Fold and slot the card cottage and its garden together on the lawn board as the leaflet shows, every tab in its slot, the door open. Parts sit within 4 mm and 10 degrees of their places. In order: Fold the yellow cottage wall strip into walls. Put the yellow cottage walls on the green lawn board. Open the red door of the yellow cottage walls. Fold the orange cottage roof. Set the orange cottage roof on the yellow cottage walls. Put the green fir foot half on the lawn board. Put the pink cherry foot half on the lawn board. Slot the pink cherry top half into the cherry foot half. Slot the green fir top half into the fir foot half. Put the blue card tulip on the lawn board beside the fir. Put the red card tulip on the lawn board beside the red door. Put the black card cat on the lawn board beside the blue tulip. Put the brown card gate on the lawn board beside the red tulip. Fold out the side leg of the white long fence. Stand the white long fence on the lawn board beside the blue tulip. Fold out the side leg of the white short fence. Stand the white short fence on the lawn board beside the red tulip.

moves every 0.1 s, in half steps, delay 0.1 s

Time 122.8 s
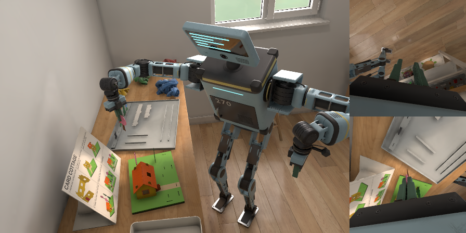C534 R407706551511599490568500574001e437664626 L609723448500600500440500420030e681671474

R538490389499436497500
R539494388499436494500
R541498389499434494500
R540500390498436496500
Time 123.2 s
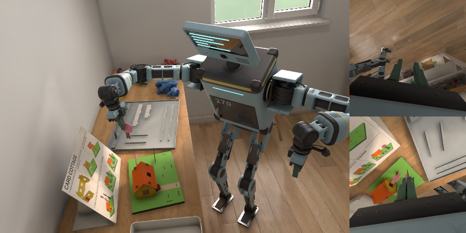C534 R415704526517598497525499597001e434661602 L609723448500600500440500420030e681671474

R536504400498442496500
R530508417499452497500
R516520451499470497500
R505530484
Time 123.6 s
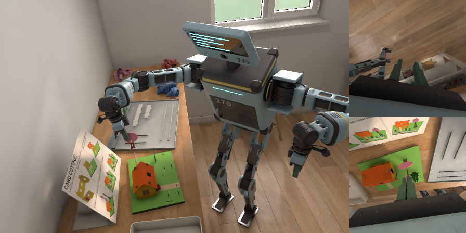C534 R423706505520598504483500599001e439662574 L609723448500600500440500420030e681671474

R498524499e500500500
Re500496504
R500498500499500502500
hold
